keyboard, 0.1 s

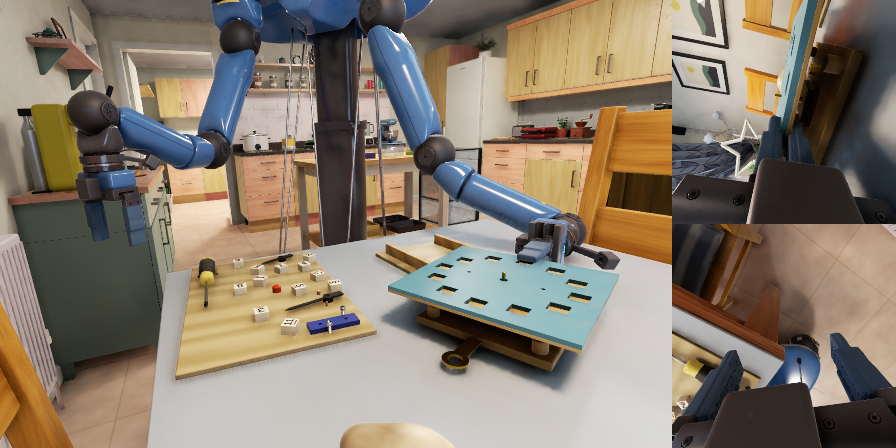R -420 164 651, 0 100 0, -91 0 42, 94. L 297 209 537, -70 0 -72, 0 100 0, 9. Base. Camera 267, -1 24 97, 100 5 0

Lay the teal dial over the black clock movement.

L> f2 x9
